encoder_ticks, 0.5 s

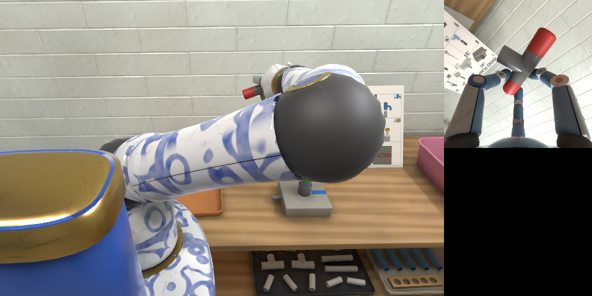R joints 131 60 92 130 -17 4 -69, 440 -308 1142, 94 -2 -34, 33 32 89, 33, tips 0 -22 147, 21 14 147, -22 14 146. Torso joints 581. Base. Camera -340 -145 1442, 84 -3 -54, -4 -100 -1
3542,2736,3093,3525,1854,2099,1263,33,0,-22,147,21,14,147,-22,14,146,581,0,0,2048

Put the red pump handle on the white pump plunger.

3575,3114,3098,3319,1838,2296,1186,18,0,-2,138,13,-1,141,-16,0,141,590,0,0,2048
